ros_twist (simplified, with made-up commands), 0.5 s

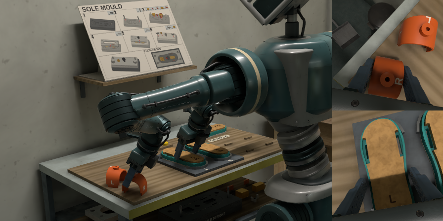R 429 60 57, 48 0 -88, 2 -100 1, 75. L 369 340 54, 42 23 -88, 47 -88 0, 49. Base. Camera -908 1208 661, 76 -60 -25, -63 -77 -4

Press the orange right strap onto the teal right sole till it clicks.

right_twist: {linear: {x: 0.000, y: -0.007, z: 0.019}, angular: {x: 0.00, y: 0.00, z: 0.00}}
right_gripper: {position: 0.076}
left_twist: {linear: {x: 0.001, y: -0.002, z: 0.025}, angular: {x: 0.00, y: 0.00, z: 0.00}}
left_gripper: {position: 0.036}
cmd_vel: {linear: {x: 0.000, y: 0.000}, angular: {z: 0.000}}
